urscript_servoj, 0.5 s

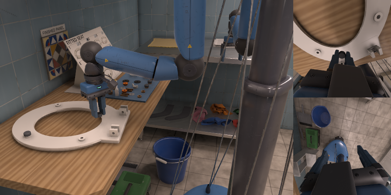R joints 50 -8 118 0 -110 -15, 270 -443 112, 0 0 -100, -57 -82 0, 94. L joints 41 -11 114 0 -103 -41, 297 404 76, 1 0 -100, 0 -100 0, 22. Torso joints 831. Base. Camera -429 805 509, 68 -60 -42, -67 -75 -2
servoj([0.8745, -0.1443, 2.0655, 0.0003, -1.9190, -0.2702]) # right
rq_move(0) # right
servoj([0.7217, -0.1864, 1.9909, 0.0077, -1.8022, -0.7208]) # left
rq_move(194) # left
set_torso([0.831])
set_base([0.000, 0.000, 0.0000])

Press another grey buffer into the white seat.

servoj([0.8754, -0.1435, 2.0640, 0.0002, -1.9185, -0.2711]) # right
servoj([0.9644, -0.0863, 1.8712, -0.0004, -1.7805, -0.9657]) # left
rq_move(255) # left
set_base([0.000, 0.000, 0.0003])
